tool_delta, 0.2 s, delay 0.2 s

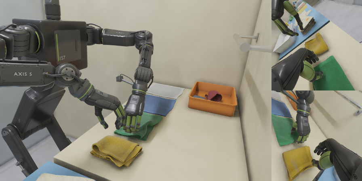R -65 336 586, 17 99 3, 97 -17 19, 22, tips 15 28 124, 21 65 125, 4 66 126, -12 66 122, -28 68 110. L -1 421 726, 3 99 10, 34 -11 94, 40, tips 15 -19 124, 21 -75 126, 4 -74 125, -13 -75 122, -27 -77 109. Base. Camera 1293, 2 34 94, 100 -5 0

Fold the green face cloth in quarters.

R500500500500500500499t500500500i500500500m500500501r500500500l500500500 L500498518500500500501t500500500i500500499m500500500r500500500 B500500500
